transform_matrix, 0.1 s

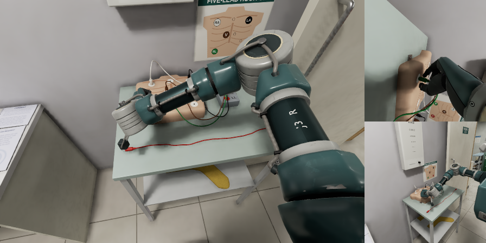R 599 8 71, 46 -64 -61, 80 59 -2, 9, tips 15 30 124, 15 64 125, 6 44 70, -10 41 64, -22 39 57. Base. Head -10 50. Camera 130 -15 528, 63 -11 -77, -17 -99 0
matrix: -0.373 0.805 0.461 0.599 0.484 0.593 -0.643 0.008 -0.791 -0.017 -0.611 0.071; gripper: 0.009; thumb: 0.015 0.030 0.124; index: 0.015 0.064 0.125; middle: 0.006 0.044 0.070; ring: -0.010 0.041 0.064; little: -0.022 0.039 0.057
base: 0.000 0.000 0.000
head: -0.173 0.872

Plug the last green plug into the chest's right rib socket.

matrix: -0.373 0.805 0.462 0.599 0.484 0.593 -0.643 0.008 -0.792 -0.017 -0.611 0.072; gripper: 0.008; thumb: 0.014 0.030 0.124; middle: 0.006 0.044 0.072; ring: -0.010 0.041 0.066; little: -0.022 0.039 0.059
